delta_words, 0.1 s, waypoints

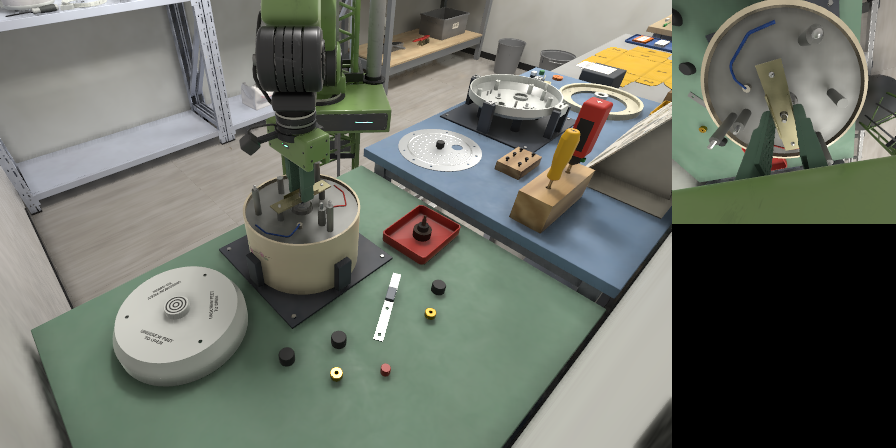R -61 438 581, 1 100 0, -66 0 75, 25. Base. Camera 585, 0 66 75, 100 0 0

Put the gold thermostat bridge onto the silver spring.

R down 3 close 15 B500500499
